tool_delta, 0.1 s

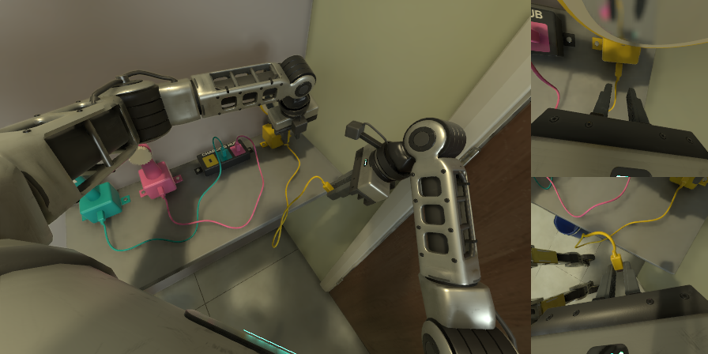R 153 415 283, -45 87 17, 35 0 94, 15. L 70 432 476, 5 96 26, 91 -15 38, 27. Base. Camera 514, 0 79 61, 100 0 0

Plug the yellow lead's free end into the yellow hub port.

R500500500500500500485 L483490486484499509500 B500500500
